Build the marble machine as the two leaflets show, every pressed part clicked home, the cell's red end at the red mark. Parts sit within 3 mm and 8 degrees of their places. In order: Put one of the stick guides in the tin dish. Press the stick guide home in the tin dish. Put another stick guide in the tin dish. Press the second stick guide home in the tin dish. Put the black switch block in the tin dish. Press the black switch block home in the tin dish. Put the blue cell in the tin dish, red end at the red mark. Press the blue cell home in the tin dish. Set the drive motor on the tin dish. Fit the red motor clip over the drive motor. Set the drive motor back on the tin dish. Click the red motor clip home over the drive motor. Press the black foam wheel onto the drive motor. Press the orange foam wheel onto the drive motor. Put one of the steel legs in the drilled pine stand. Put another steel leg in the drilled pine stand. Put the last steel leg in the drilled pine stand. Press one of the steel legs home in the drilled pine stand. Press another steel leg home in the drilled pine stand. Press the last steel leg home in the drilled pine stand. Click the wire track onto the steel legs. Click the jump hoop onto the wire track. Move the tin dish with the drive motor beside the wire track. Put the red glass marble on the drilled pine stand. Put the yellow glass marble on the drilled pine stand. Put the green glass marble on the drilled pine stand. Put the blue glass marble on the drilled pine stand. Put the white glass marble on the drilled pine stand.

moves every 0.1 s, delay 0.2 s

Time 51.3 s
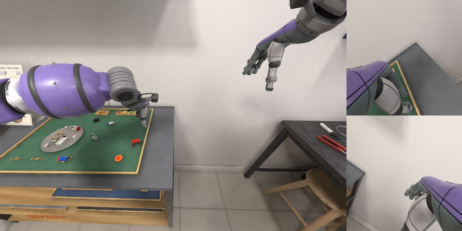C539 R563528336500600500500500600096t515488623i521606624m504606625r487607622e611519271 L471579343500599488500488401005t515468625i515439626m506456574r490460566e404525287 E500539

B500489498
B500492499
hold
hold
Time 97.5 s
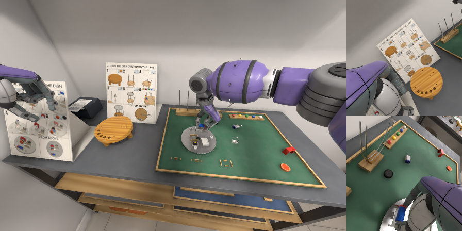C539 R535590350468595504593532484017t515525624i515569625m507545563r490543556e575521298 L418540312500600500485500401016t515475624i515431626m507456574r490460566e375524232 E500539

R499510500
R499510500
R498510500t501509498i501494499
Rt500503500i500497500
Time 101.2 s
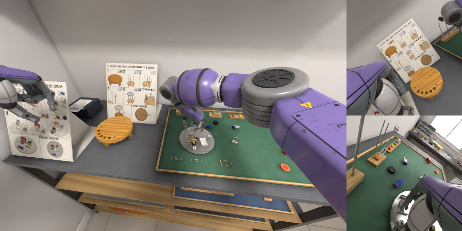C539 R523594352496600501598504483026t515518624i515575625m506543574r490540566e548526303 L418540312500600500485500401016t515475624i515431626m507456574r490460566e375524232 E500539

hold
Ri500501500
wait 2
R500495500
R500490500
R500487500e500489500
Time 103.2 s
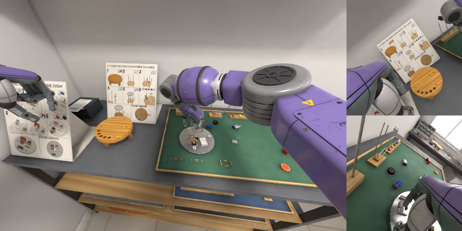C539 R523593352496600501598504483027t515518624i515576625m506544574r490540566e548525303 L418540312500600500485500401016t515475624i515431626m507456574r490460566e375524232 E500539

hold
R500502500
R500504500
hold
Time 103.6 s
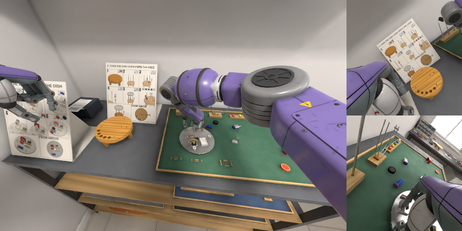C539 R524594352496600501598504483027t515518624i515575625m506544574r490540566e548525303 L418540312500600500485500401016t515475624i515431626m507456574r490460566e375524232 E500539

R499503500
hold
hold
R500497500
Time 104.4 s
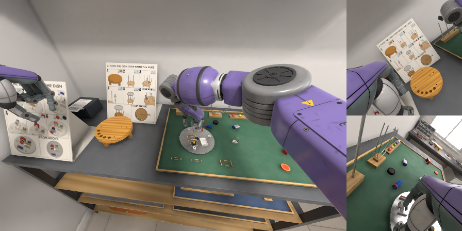C539 R523590352496600501598504483027t515518624i515575626m506543574r490540566e549523303 L418540312500600500485500401016t515475624i515431626m507456574r490460566e375524232 E500539

hold
hold
hold
R502501500500500503500
R505501499500499507500
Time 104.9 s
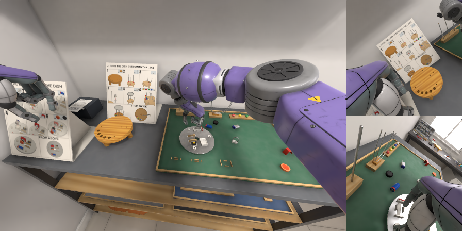C539 R523588352496600501598504483026t515518624i515575625m506544574r490540566e549522303 L418540312500600500485500401016t515475624i515431626m507456574r490460566e375524232 E500539

R509500498501499513500
R512500498501499517500e543493493
R515500497501499519500
R513500497501499519500
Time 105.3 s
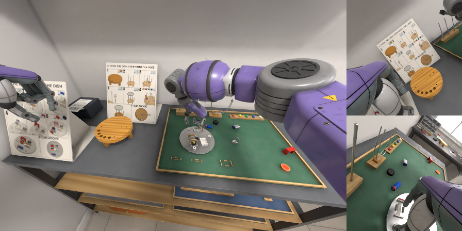C539 R526588352482598502597518484026t515518624i515575625m506544574r490540566e562521302 L418540312500600500485500401016t515475624i515431626m507456574r490460566e375524232 E500539

R511500498501499515500
R507500499501499510500
R503500499500500505500
R501501500
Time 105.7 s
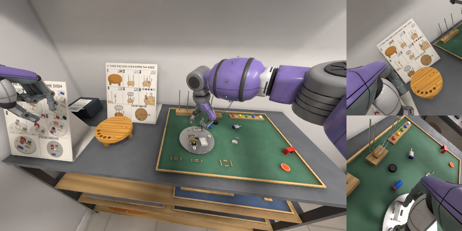C539 R530588351458591503590542486026t515518624i515575625m506544574r490540566e576521298 L418540312500600500485500401016t515475624i515431626m507456574r490460566e375524232 E500539

R500503500
R500506500
R500509500i500501500
R500512500
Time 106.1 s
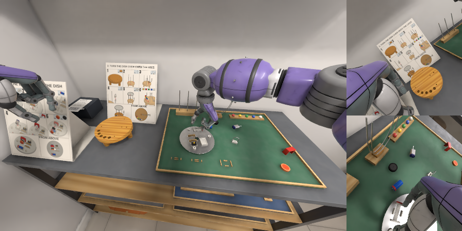C539 R530589351457590503589543486025t515518624i515573625m506543574r490540566e577522298 L418540312500600500485500401016t515475624i515431626m507456574r490460566e375524232 E500539

R500513500i500506501
R500513500t500503500i499503502
Rt500505500i499501502
Rt500506500i499507502
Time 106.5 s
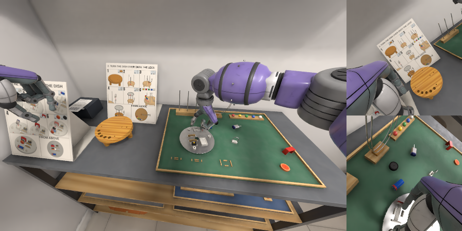C539 R530592351457590503589543486021t515519625i516565624m506543574r490540566e577524298 L418540312500600500485500401016t515475624i515431626m507456574r490460566e375524232 E500539

Rt499506500
Rt499505500
Rt500505500
Rt500506500
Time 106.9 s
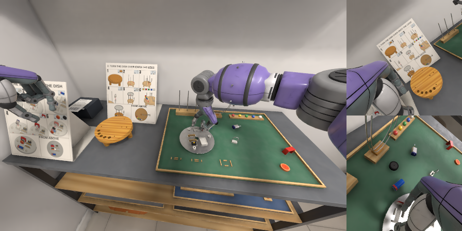C539 R530592351457590503589543486013t515525625i516562624m506543574r490540566e577524298 L418540312500600500485500401016t515475624i515431626m507456574r490460566e375524232 E500539

Rt500506500
Rt500505500
Rt500505500
Rt500505500
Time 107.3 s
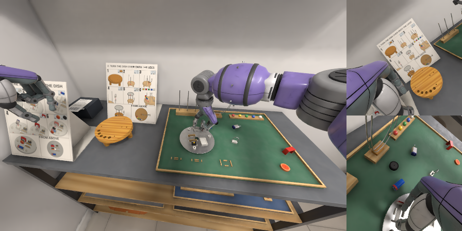C539 R530592351457590503589543486006t515532625i516563624m506544574r490540566e577524298 L418540312500600500485500401016t515475624i515431626m507456574r490460566e375524232 E500539

Rt500505500
Rt500505500
Rt500505500
Rt500505500
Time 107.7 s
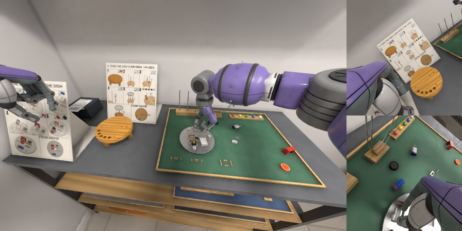C539 R530592351457590503589543486001t515537625i516563624m506544574r490540566e577524298 L418540312500600500485500401016t515475624i515431626m507456574r490460566e375524232 E500539

Rt500503499i500501501
Rt500505497i500497499m500500498r500500498
Rm500500497r500500497
Ri500499500m500500497r500500497
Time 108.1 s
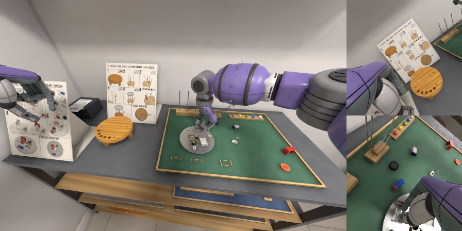C539 R530592351458590503589542486000t515543624i516562624m506544574r490540566e577524298 L418540312500600500485500401016t515475624i515431626m507456574r490460566e375524232 E500539

Rt500501500m500500497r500500497
Rm500500497
Rm500500497r500501498
hold
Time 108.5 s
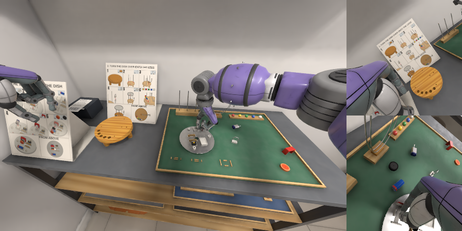C539 R531592351458591503589542486000t515545622i516560624m506544570r490540562e577524298 L418540312500600500485500401016t515475624i515431626m507456574r490460566e375524232 E500539

Rr500501499
Rm500500499
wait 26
R497503501
R497499501
R498496500
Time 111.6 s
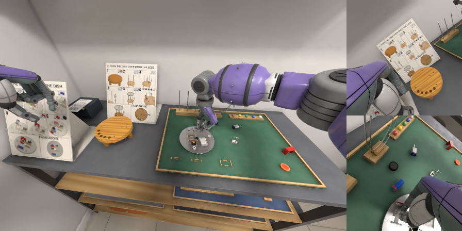C539 R531592351457590503589542486000t515546622i516560624m506544567r490542560e577524298 L418540312500600500485500401016t515475624i515431626m507456574r490460566e375524232 E500539

R499494500
Rt500502499i500497499
Rt501504499i501496499m500500499r500500499
Rt500496502i500503501m500500507r500499506
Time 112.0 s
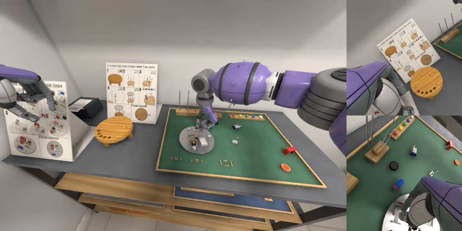C539 R530590351457590503589543486000t515546622i516560624m506544567r490542560e577523298 L418540312500600500485500401016t515475624i515431626m507456574r490460566e375524232 E500539

Rt500497502i500500501
hold
Ri500498501
Ri500497500
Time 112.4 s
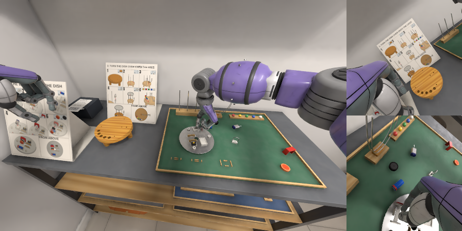C539 R530590351457590503589543486000t515544624i516560625m506544574r490541566e577523298 L418540312500600500485500401016t515475624i515431626m507456574r490460566e375524232 E500539

R500498500t500491500i499500500
R500491500500498500500t500485500i499506500
R501484501501495500500t500481500i499513500e502488498
R503482502503487499500t500481500i500515500
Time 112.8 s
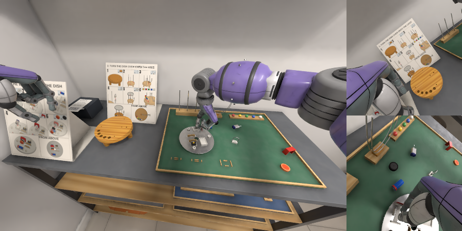C539 R530589351457590502589543487000t515537624i516560625m506544574r490541566e577522298 L418540312500600500485500401016t515475624i515431626m507456574r490460566e375524232 E500539

R505484503505478499500i500511500
R506486505506471499500
R506489506507469499500t500498500
R506493505508468499500
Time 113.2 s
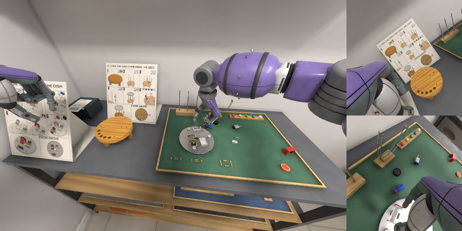C539 R532582352458591495589542517026t515519624i515575625m506544574r490541566e581518295 L418540312500600500485500401016t515475624i515431626m507456574r490460566e375524232 E500539

R506497505508467499500e518497491
R506499505507467499500e516498491
R506500505507468498500e517501490
R506500505508468499500e517502490
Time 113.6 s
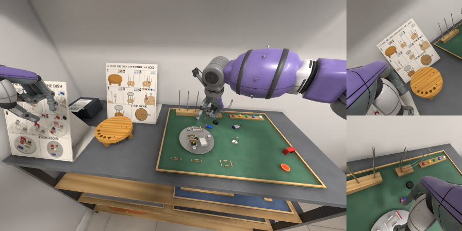C539 R535579354464592487573537557026t515518624i515575625m506544574r490541566e588516292 L418540312500600500485500401016t515475624i515431626m507456574r490460566e375524232 E500539

R506500504508467499500
R507500504508466499500
R506500504507467499500
R506500505508467499500
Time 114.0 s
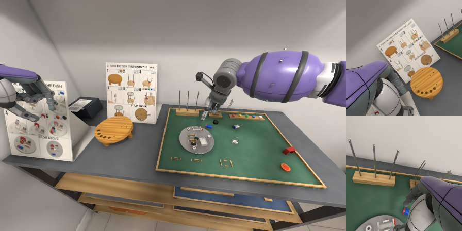C539 R538579355474595482537527589026t515518624i515575625m506544574r490541566e595518287 L418540312500600500485500401016t515475624i515431626m507456574r490460566e375524232 E500539

R506500504508467499500
R507500504507467499500e509506493
R507500504507467498500e507506494
R506503504508467498500e505509496
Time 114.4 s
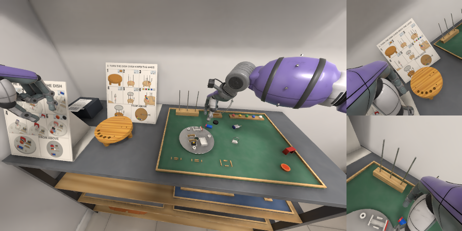C539 R541579357486597483483515597026t515518624i515575625m506544574r490541566e600522284 L418540312500600500485500401016t515475624i515431626m507456574r490460566e375524232 E500539

R506507503508467499500
R506511503508467499500
R507516503507467499500
R507519503507468499500
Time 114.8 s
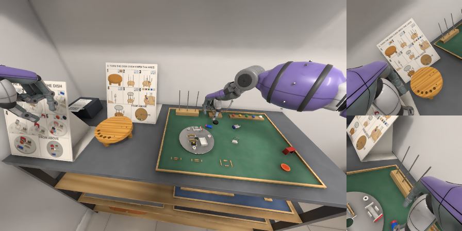C539 R544582359495599490439505579026t515518624i515575625m506544574r490541566e601527283 L418540312500600500485500401016t515475624i515431626m507456574r490460566e375524232 E500539

R506518503507471499500
R504515502506477498500
R502509502504485499500
R501504501
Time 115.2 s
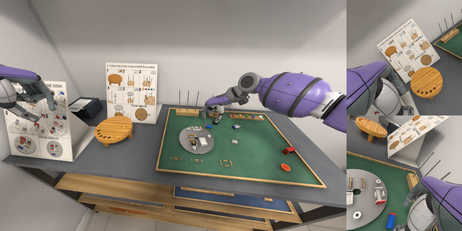C539 R547589361499600497413500550026t515518624i515575625m506544574r490541566e598535285 L418540312500600500485500401016t515475624i515431626m507456574r490460566e375524232 E500539

R501501500500498500500
hold
hold
R499503499
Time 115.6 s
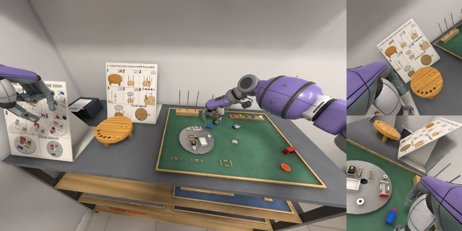C539 R547590361499600500409500541026t515518624i515575625m506544574r490541566e597536286 L418540312500600500485500401016t515475624i515431626m507456574r490460566e375524232 E500539

R498506497e501498500
R498510495
R498511495
R498511495
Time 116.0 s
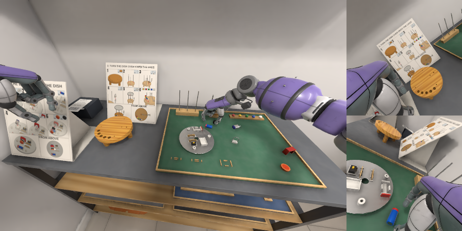C539 R547592360500600500409500541026t515518624i515575625m506544574r490541566e598536286 L418540312500600500485500401016t515475624i515431626m507456574r490460566e375524232 E500539

R498507496
R499503498
hold
hold
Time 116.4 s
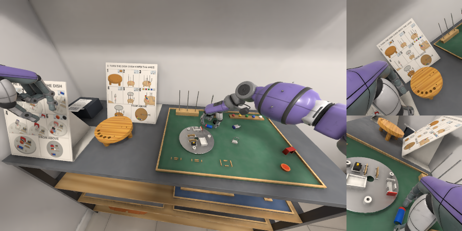C539 R546596358500600500409500541026t515518624i515575625m506544574r490541566e598538285 L418540312500600500485500401016t515475624i515431626m507456574r490460566e375524232 E500539

Rt500505500i500495500
hold
Rt500505500i500495500
Rt500504500i500495500
Rt500504500i500495500
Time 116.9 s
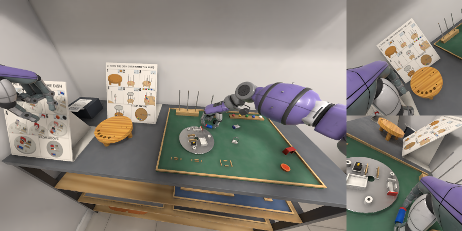C539 R546596358500600500409500541019t515523624i515570625m506544574r490541566e598538285 L418540312500600500485500401016t515475624i515431626m507456574r490460566e375524232 E500539

Rt499500500i500499500
Rt500504499i500495499m500500499r500500499
Rt501509498i501491498m500500497r500500497
Rt501511497i501489497
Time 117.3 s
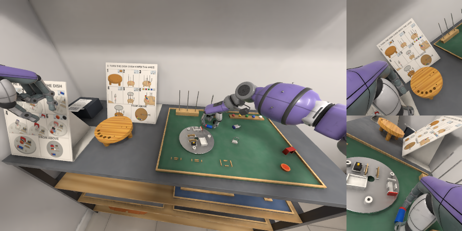C539 R546596358500600500409500541018t515523624i515569626m506544574r490541566e598538285 L418540312500600500485500401016t515475624i515431626m507456574r490460566e375524232 E500539

Rm500500497r500500497
R500497500t501512498i501488497m500500497r500500497
R500490500m500500497
R500488500m500500497r500500497
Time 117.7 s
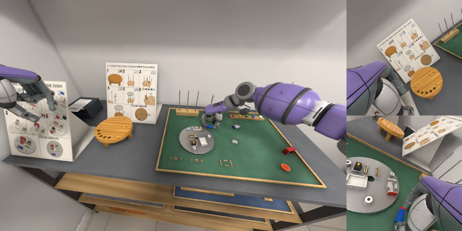C539 R546595358500600499409500541017t515524624i515568625m506544570r490541561e598538285 L418540312500600500485500401016t515475624i515431626m507456574r490460566e375524232 E500539

hold
Rt501512497m500500497r500501497
hold
Rm500500497r500501498
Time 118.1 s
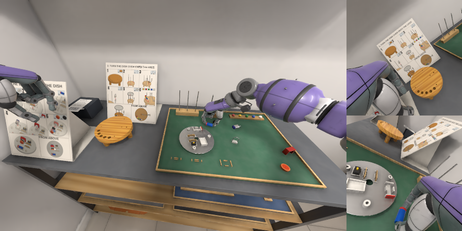C539 R546593358500600500409500541016t515525624i515568625m507544566r490542558e599536285 L418540312500600500485500401016t515475624i515431626m507456574r490460566e375524232 E500539

R500498500500502500500
R498495499500507500500m500501498r500501498
R497490499500516499500
R495484498500526499500
R493481496500532500500e511476491
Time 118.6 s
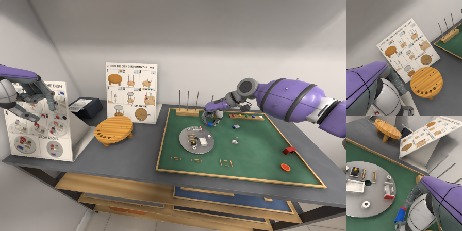C539 R545591358500600499415501552017t515525624i515568625m507545563r490543556e601534283 L418540312500600500485500401016t515475624i515431626m507456574r490460566e375524232 E500539

R492479496500535500500
R492481496499536500500
R492485496499537500500
R492489497500537500500
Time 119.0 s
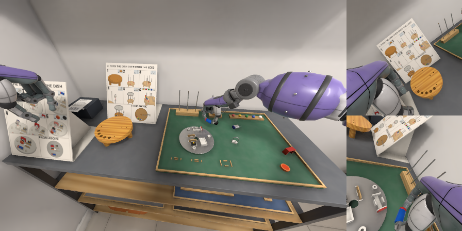C539 R542583357501600499444501583017t515525624i515568625m507545563r490543555e604525281 L418540312500600500485500401016t515475624i515431626m507456574r490460566e375524232 E500539

R492494498500537500500
R492498498500537500500e482493515
R492500497500537500500e478493517
R492500497499536500500e472496520
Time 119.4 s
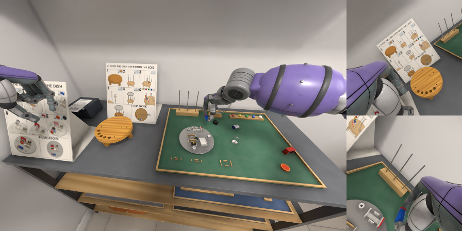C539 R539579355499600499504501600017t515525624i515568625m507545563r490543555e598521285 L418540312500600500485500401016t515475624i515431626m507456574r490460566e375524232 E500539

R492501496499537500500e470499520
R492502496499537499500e467501520
R492502497499536499500t500511497i502488497e466500518
R491504496499536499500
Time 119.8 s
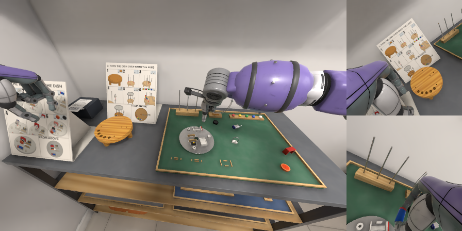C539 R536579354498600499549501587017t515525624i515568625m507545563r490543555e587520293 L418540312500600500485500401016t515475624i515431626m507456574r490460566e375524232 E500539

R492509496499536499500
R492516496499536500500e463508514
R492519496499535500500e463500511
R494516497499529499500e469498507
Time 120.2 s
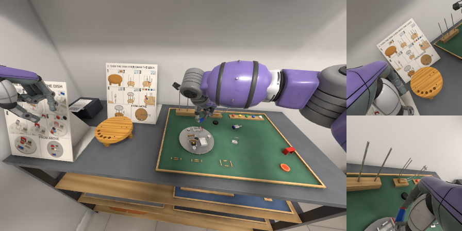C539 R532582352498600499587502549017t515525624i515568625m507545563r490543555e571523300 L418540312500600500485500401016t515475624i515431626m507456574r490460566e375524232 E500539

R496510498500521499500e477501505
R498506499500511500500e490505502
R499503500e496503501
R500501500500501500500
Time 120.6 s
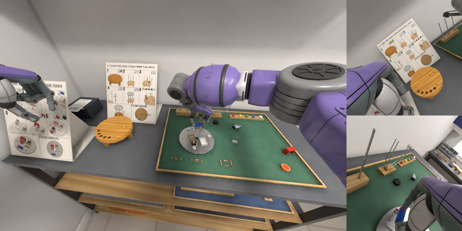C539 R530588351499600499599501513017t515525624i515568625m507545563r490543555e562523302 L418540312500600500485500401016t515475624i515431626m507456574r490460566e375524232 E500539

hold
hold
R499501500500501500500
R499502500501502499500
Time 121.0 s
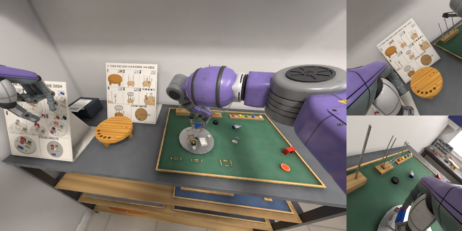C539 R530589351499600499599502511017t515525624i515568625m507545563r490543555e561524302 L418540312500600500485500401016t515475624i515431626m507456574r490460566e375524232 E500539

R500504500
R500506500500501500500
R500506500
R500505500
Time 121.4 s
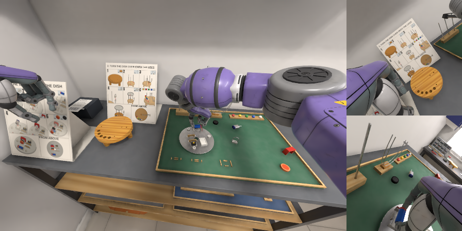C539 R530591351499600500600501509017t515525624i515568625m507545563r490543555e560525302 L418540312500600500485500401016t515475624i515431626m507456574r490460566e375524232 E500539

R500503500
R500503500t500509498i501491498
Rt500503500i500497500
Rt500499500i500501500
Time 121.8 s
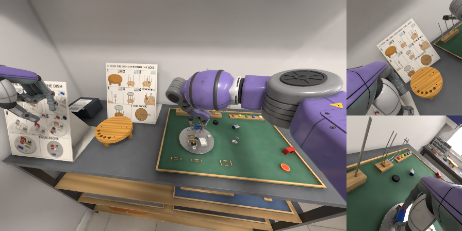C539 R530592351499600500600501509017t514524624i515568625m507545563r490543555e560526302 L418540312500600500485500401016t515475624i515431626m507456574r490460566e375524232 E500539

Ri500502500
Rt500499500i500503500
Rt500499500i500504501
Rt500496500i500507501m500500502r500499502
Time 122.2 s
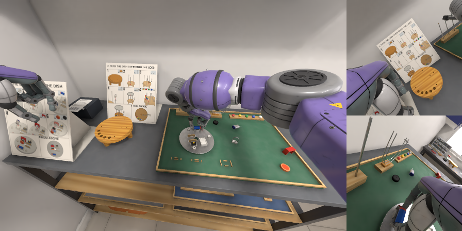C539 R530592351499600500600501509020t514522624i515568625m507545563r490543555e560526302 L418540312500600500485500401016t515475624i515431626m507456574r490460566e375524232 E500539

Ri500506500m500499505r500499505
Rt501497500i501507500m500500506r500499506
Ri501505500m500500506r500499505
R500499500i500501500m500500505r500499505
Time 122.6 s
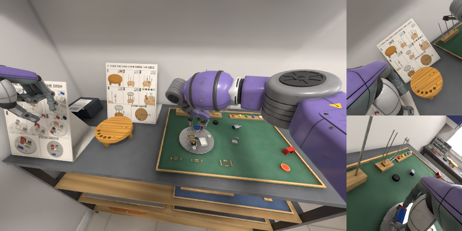C539 R530592351499600500600501509027t515518624i515576625m507544568r490541561e560526302 L418540312500600500485500401016t515475624i515431626m507456574r490460566e375524232 E500539

R500492500i499498500m500499505r500499504
R499486500e499489500
R495489500r500500502e496486499
R490495499500500501500e491491501
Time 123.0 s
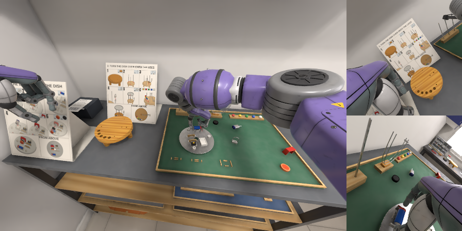C539 R529589351499600500600501509027t515518624i515575625m507544574r490540565e560524302 L418540312500600500485500401016t515475624i515431626m507456574r490460566e375524232 E500539

R487499499500500502500
R486499498
R490499499499500501500
R493500499
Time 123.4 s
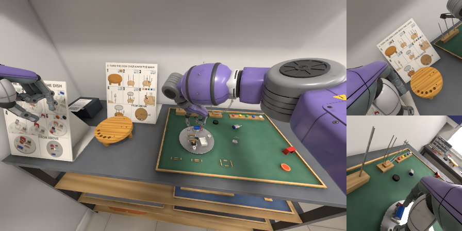C539 R525588350497600500600503509027t515518624i515575625m507543574r490540566e557521302 L418540311500600500485500401016t515475624i515431626m507456574r490460566e375524232 E500539

R497501499500500501500
R499500500
hold
hold
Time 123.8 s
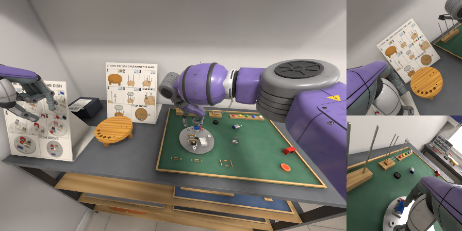C539 R523588350496600499600504508027t515518624i515575625m507543574r490540566e556522303 L418540312500600500485500401016t515475624i515431626m507456574r490460566e375524232 E500539

R500504501
R500508501
R500510500
R500511499i501500500
R500512499
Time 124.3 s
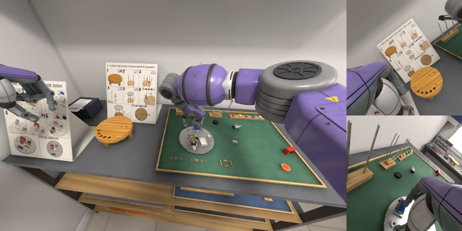C539 R523589351496600500600504508027t515518624i514575625m507543574r490540566e555523303 L418540312500600500485500401016t515475624i515431626m507456574r490460566e375524232 E500539

R500512499
R499511500
Ri500502501
hold
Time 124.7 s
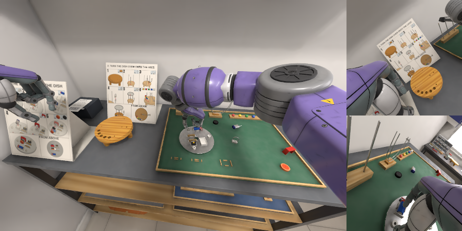C539 R523590351497600500600503508026t515518624i515574624m507544574r490540566e555524303 L418540312500600501485500401016t515475624i515431626m507456574r490460566e375524232 E500539

Ri500502502
R499508499
R499499499i501503502
R500488499
R501471500e505482498
